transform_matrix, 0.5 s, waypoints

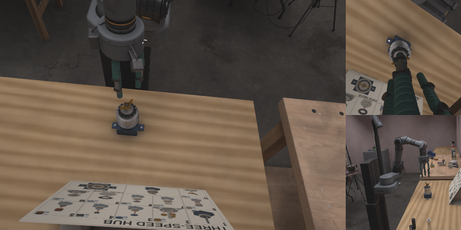R 439 82 233, 4 1 -100, -95 32 -3, 55. Base. Camera 868 162 795, -52 9 -85, -3 99 12
matrix: -0.318 -0.947 0.036 0.439 -0.948 0.318 0.008 0.082 -0.019 -0.032 -0.999 0.233; gripper: 0.055
base: 0.000 0.000 0.000

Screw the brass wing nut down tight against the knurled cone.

matrix: -0.318 -0.947 0.051 0.433 -0.948 0.318 0.005 0.081 -0.021 -0.047 -0.999 0.262; gripper: 0.070
